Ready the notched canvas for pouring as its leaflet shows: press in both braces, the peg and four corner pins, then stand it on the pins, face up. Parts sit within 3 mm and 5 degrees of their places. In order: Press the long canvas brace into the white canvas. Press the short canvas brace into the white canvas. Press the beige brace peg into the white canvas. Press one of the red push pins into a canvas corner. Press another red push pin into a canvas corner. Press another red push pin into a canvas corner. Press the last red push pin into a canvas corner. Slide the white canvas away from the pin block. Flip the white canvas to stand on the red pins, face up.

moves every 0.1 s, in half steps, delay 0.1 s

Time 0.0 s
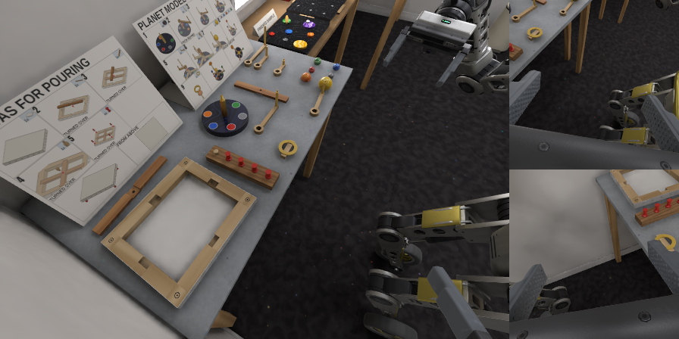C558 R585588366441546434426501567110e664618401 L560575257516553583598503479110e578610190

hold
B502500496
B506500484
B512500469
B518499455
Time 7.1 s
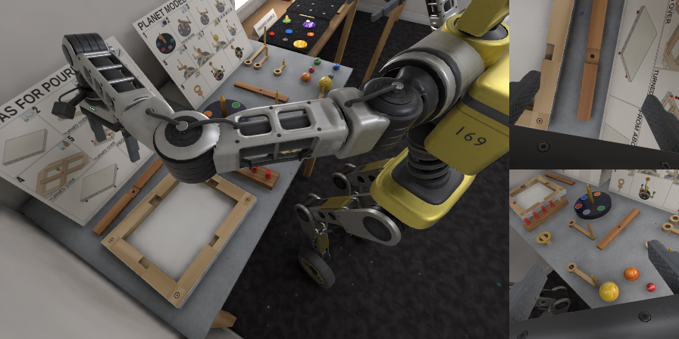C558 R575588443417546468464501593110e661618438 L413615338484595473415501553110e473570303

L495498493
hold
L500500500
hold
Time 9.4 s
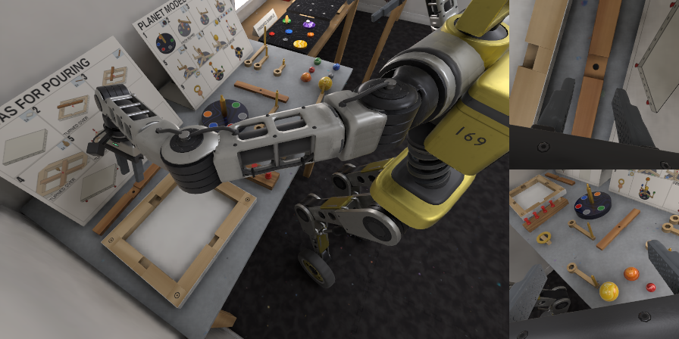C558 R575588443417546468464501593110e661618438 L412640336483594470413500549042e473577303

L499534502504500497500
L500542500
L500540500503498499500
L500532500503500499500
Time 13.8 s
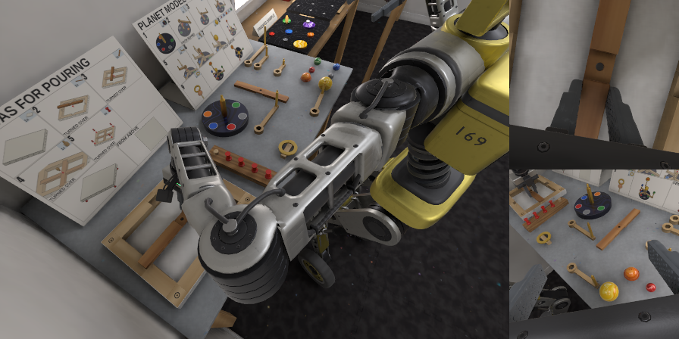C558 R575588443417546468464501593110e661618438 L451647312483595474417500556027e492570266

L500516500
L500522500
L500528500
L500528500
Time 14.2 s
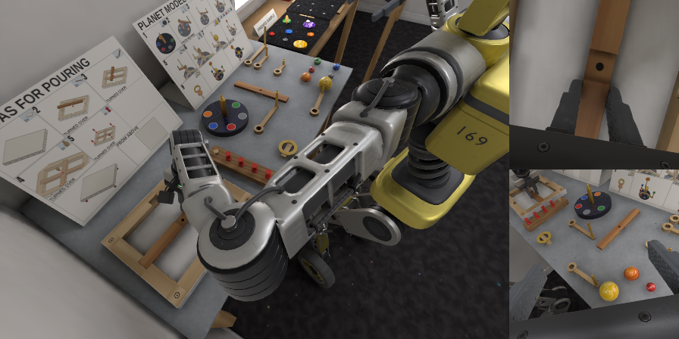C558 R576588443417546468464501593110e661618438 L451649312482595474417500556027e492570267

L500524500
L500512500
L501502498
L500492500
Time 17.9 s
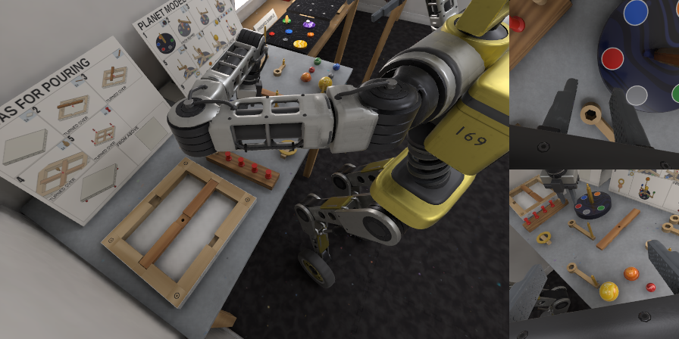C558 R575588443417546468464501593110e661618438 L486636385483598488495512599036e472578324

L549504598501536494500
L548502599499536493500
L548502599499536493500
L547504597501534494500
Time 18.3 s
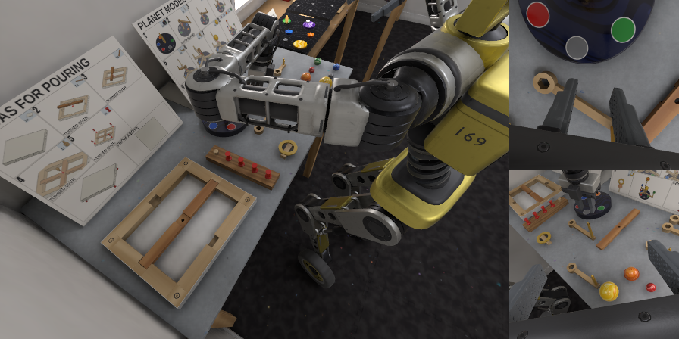C558 R575588443417546468464501593110e661618438 L497636407485598491522512597036e477579346

L543506588501530494500
L537510575501526494500
L523514549500518496500
L512514525501510498500
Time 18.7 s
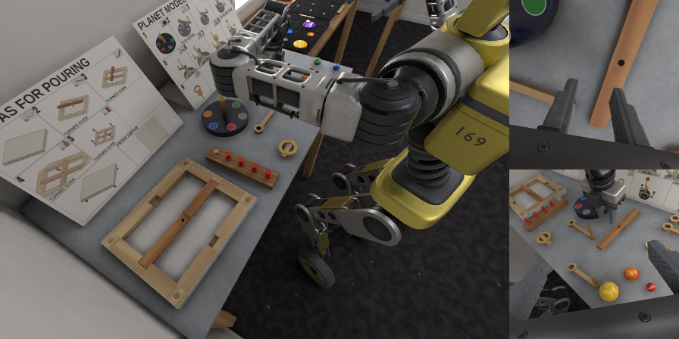C558 R575588443417546468464501593110e661618438 L506638426488599493544511589036e486580362

L502508508
hold
hold
hold
hold
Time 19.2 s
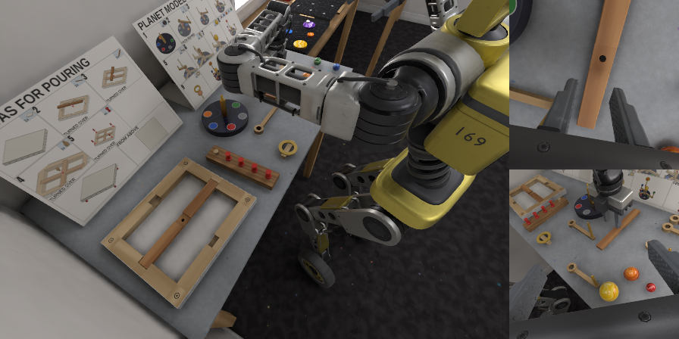C558 R575588443417546468464501593110e661618438 L508640429489599494548510587036e488581365

L500510500
L499522502
L499536502
L500542500
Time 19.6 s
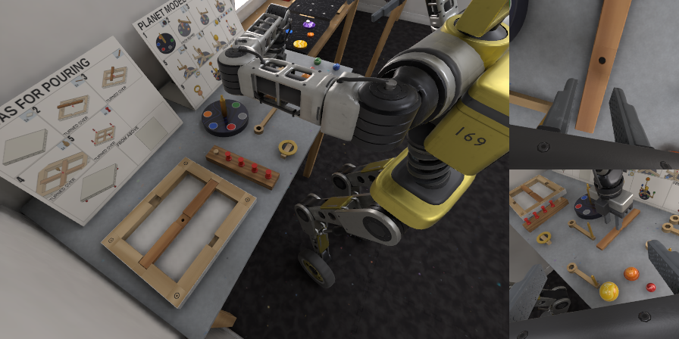C558 R575588443417546468464501593110e661618438 L508643429489599494548510587036e489582365

L502540501
L500530500
L500520500
L500512500
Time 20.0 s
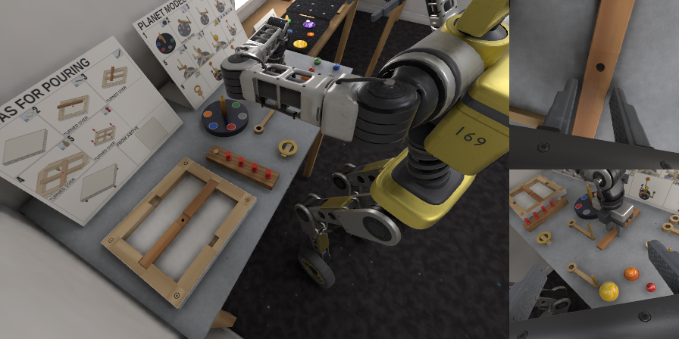C558 R575588443417546468464501593110e661618438 L508650429489599494548510587036e490586365

hold
hold
L500500500500500500464
hold
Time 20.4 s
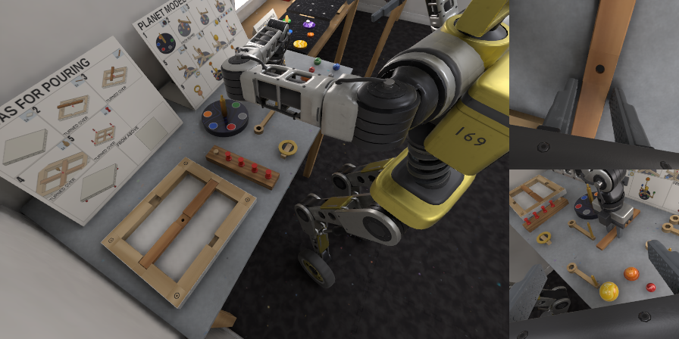C558 R575588443417546468464501593110e661618438 L508651429489599494548510587036e490587365

hold
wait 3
L500488500
L500472500
L500448500
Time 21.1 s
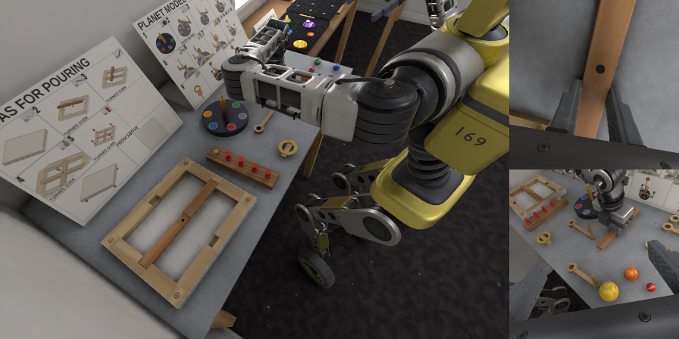C558 R575588443417546468464501593110e661618438 L508651429489599494548510587027e490586365

L500430500
L500420500
L500418500
L500418500
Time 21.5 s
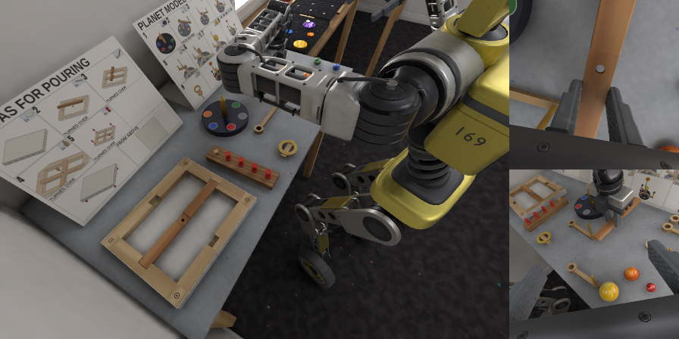C558 R575588443417546468464501593110e661618438 L508637429489599495548510587027e488580365

L500424500
L500444500
L500464500
L500482500
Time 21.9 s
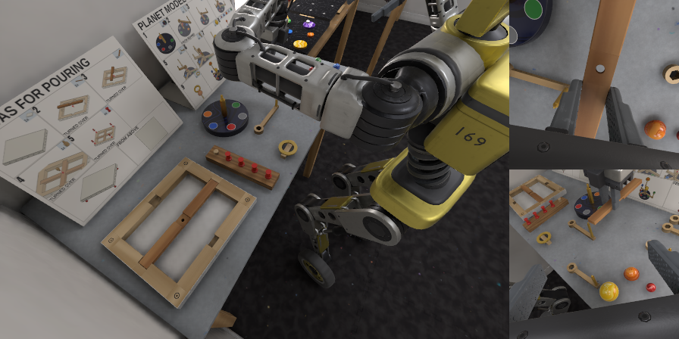C558 R575588443417546468464501593110e661618438 L508621429489599494548510587027e488572365

hold
hold
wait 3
L500502500
hold
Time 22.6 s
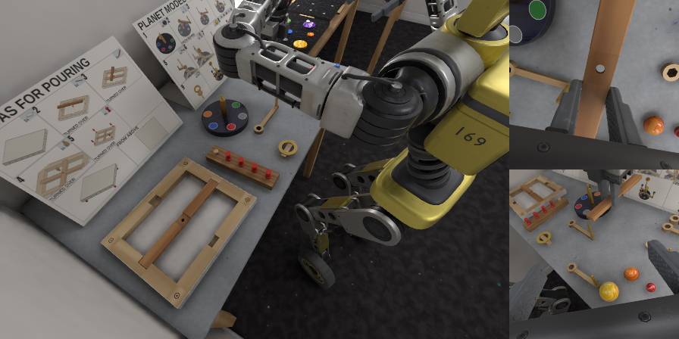C558 R575588443417546468464501593110e661618438 L508619429489599494548510587027e488571365

hold
hold
B499500503
B497500514
B495500529
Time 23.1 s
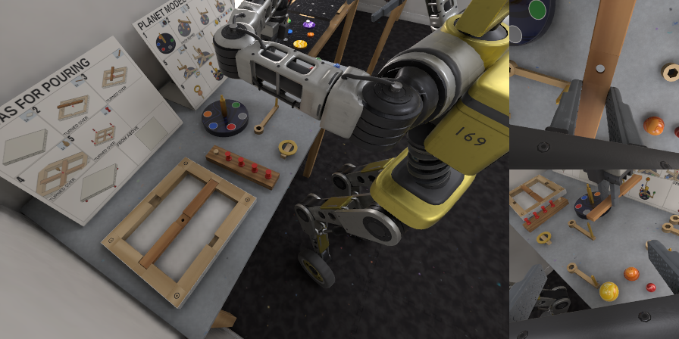C558 R575588442417546467464501593110e661618438 L508619429489599494548510587027e488571365

R498500499 L499500497 B493500543
B490500554
R498500499 L499500497 B489499564
L499498497 B488499570
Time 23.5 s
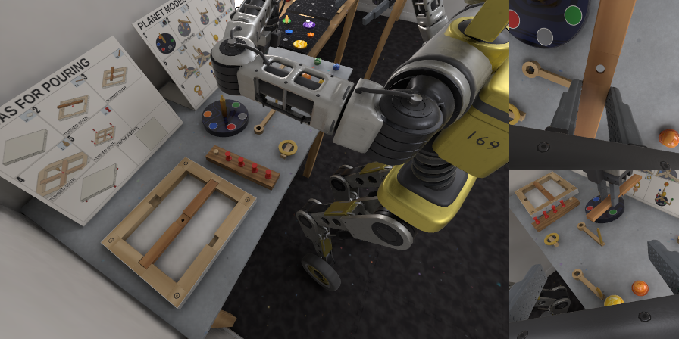C558 R565588437422546458453501588110e651618443 L500619415490599493537510592027e488571349

B488499573
B488499572
B488499568
B489500560
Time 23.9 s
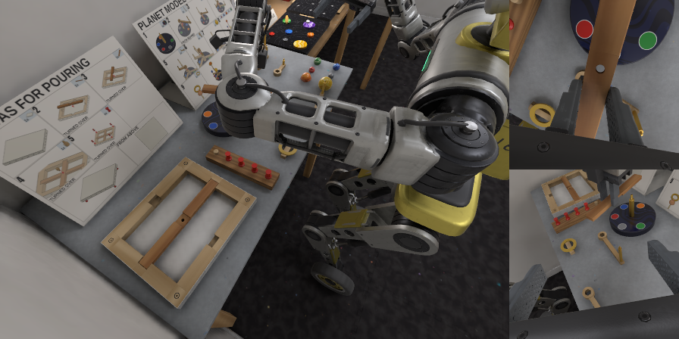C558 R549588424433546442435501576110e632618448 L490619389492599491516510598027e493571322

B491500550
B494500537
L501500503 B496499523
R501500503
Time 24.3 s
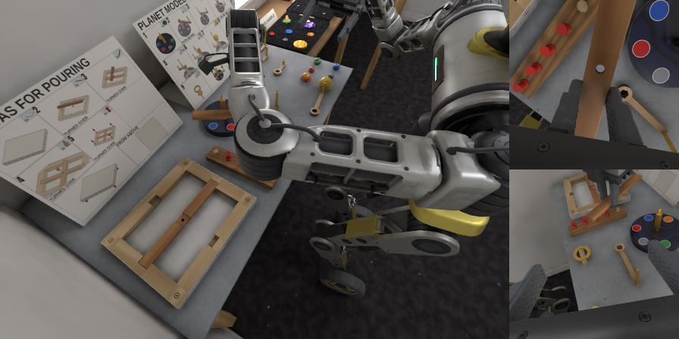C558 R540588412443546432424501565110e618618450 L487619369493599490501510599027e500571303

L501500503
R502500501
hold
L500500500
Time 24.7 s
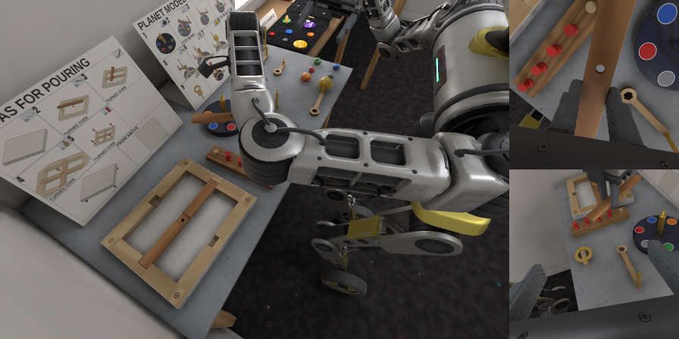C558 R539588412444546431423501564110e617618450 L487619368493599490499510599027e501571302

hold
hold
L496498491500502500500
L489498478500506500500
L477500458503512499500
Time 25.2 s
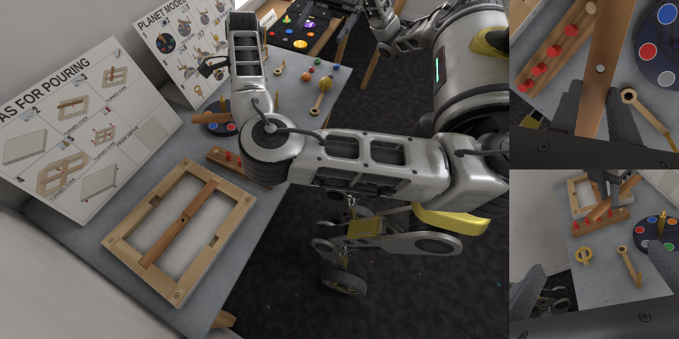C558 R540588412444546431423501564110e617618450 L487619367493599490500510599027e501571301

L466508438503516499500
L458516422504520497500
L457520417504522497500
L456522414504522500500
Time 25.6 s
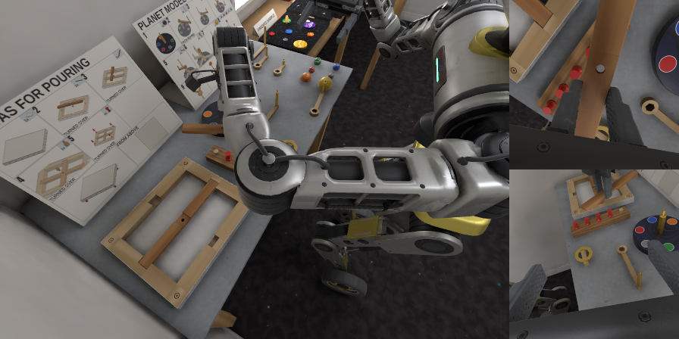C558 R540588412444546431423501564110e617618450 L480621355493599493511508599027e500572288

L456526414504522500500
L456528414503522499500
L457530417503522499500
L457532417503522499500
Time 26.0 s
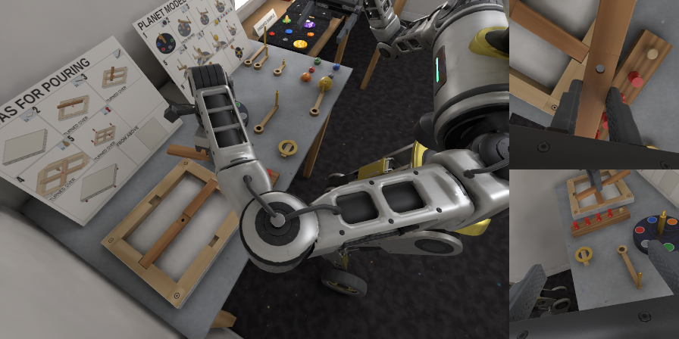C558 R540588412444546431423501564110e617618450 L471626336493600497528505596027e502575271

L457534417503522499500
L457536417503522499500
L457536420504522500500
L461538426504522500500
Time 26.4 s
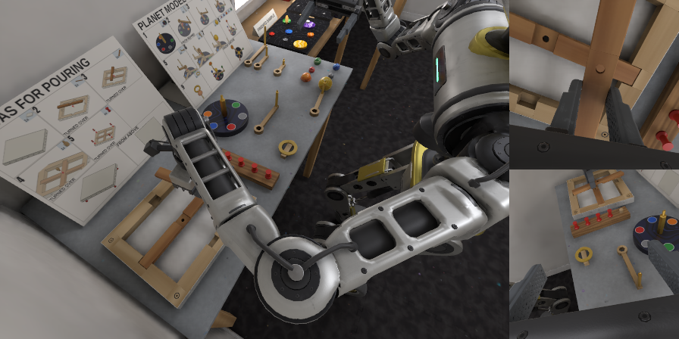C558 R540588412444546431423501564110e617618450 L461634318494600500544503590027e507578259

L467536436503518499500
L477528455502512501500
L487520474500506500500
L494510490500504500500
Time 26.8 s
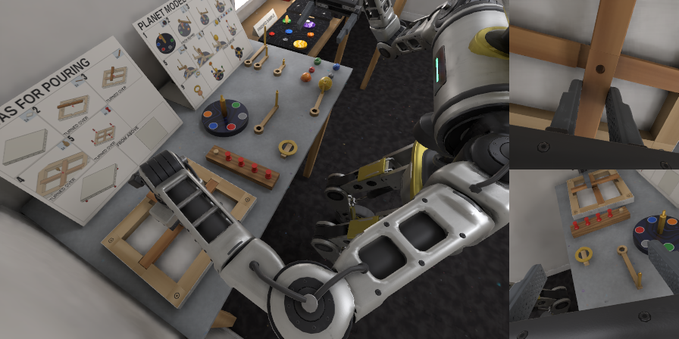C558 R540588412444546431423501564110e617618450 L454641304494600504555500583027e510580253

hold
hold
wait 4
L499498502
hold
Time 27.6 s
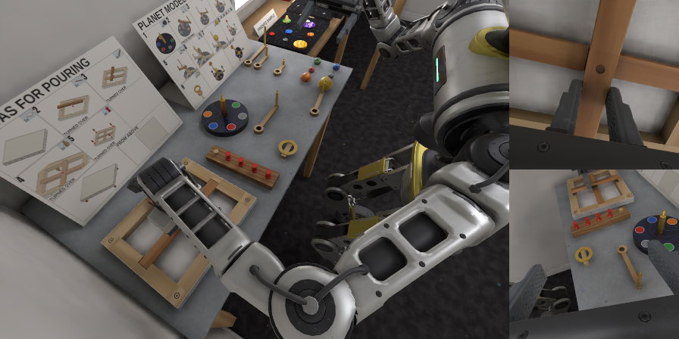C558 R540588412444546431423501564110e617618450 L453643303494600504557500583027e510581253

hold
hold
L500508500
L500514500
L501514498
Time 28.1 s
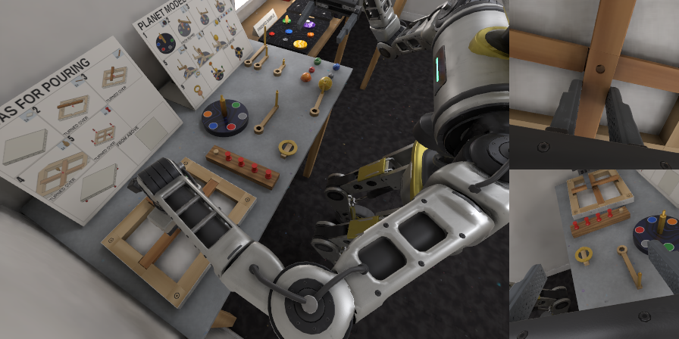C558 R540588412444546431423501564110e617618450 L453643303494600504556500583027e510581253

L500512500
L500512500
L500514500
L500514500
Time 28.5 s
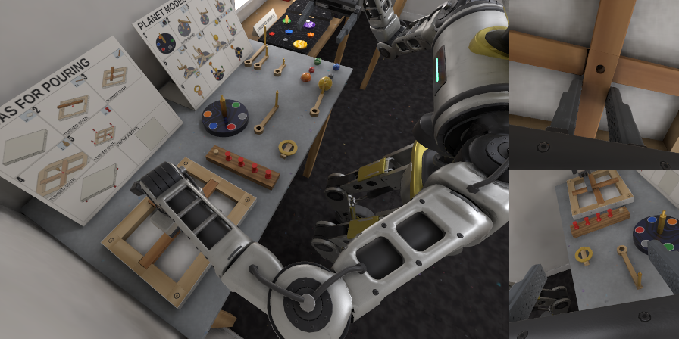C558 R540588412444546431423501564110e617618450 L453646303494600504556500583027e510582253

L502518501
L502516501
L502518501
L502524501
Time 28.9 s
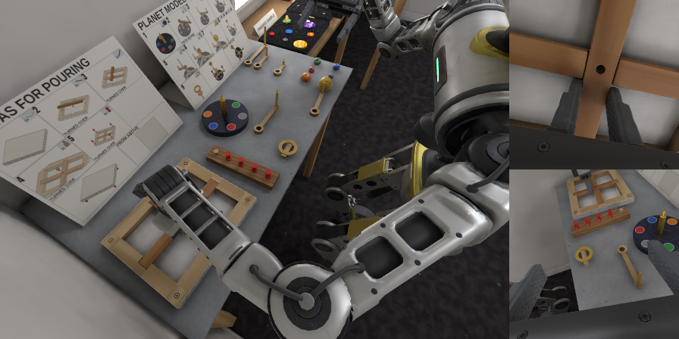C558 R540588412444546431423501564110e617618450 L453648303494600504556501583027e510583253

L502530501
L500536500
L502542501
hold
